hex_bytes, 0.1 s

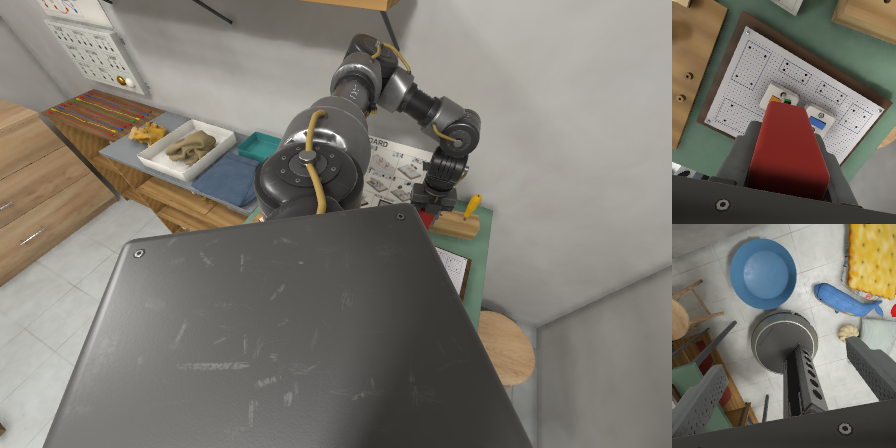R 325 276 -423, -1 100 0, -50 0 -87, 110. L 260 595 479, 0 100 1, 98 0 -19, 42. Base. Head 80 52. Camera 821, 0 79 61, 100 0 0

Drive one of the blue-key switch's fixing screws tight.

8008008008008008000007AB8757B980080282BB5D800800800800800
